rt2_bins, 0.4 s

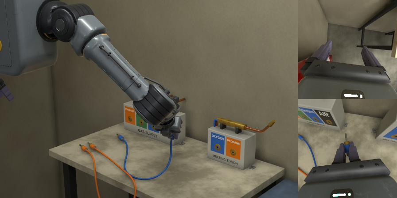R 498 -310 944, 67 19 -72, 27 -96 0, 17. L 418 551 984, 45 -20 -87, -25 -96 9, 94. Base. Camera -1042 -1231 1674, 79 53 -31, 55 -83 -2

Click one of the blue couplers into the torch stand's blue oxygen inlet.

0 108 56 117 129 128 76 255 128 128 128 128 128 128 0 128 128 128
